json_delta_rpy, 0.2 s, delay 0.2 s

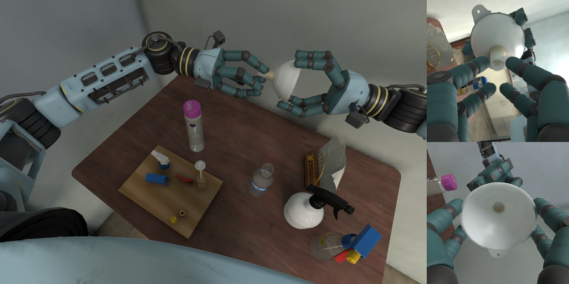R 474 -61 337, 7 100 4, 20 -5 98, 76, tips 19 -45 131, 19 47 131, -19 47 131, -19 -46 132. L 461 7 335, -10 -99 -6, -31 -2 95, 17, tips 19 16 130, 19 -17 131, -19 -10 130, -19 10 130. Base. Head 14 58. Camera 121 16 624, 51 13 -85, 24 -97 0

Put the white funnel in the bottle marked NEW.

{"right": {"grip": 0.55}, "left": {"grip": 0.25, "ring": {"ring_x": 0.0, "ring_y": 1.1, "ring_z": 1.1}}}
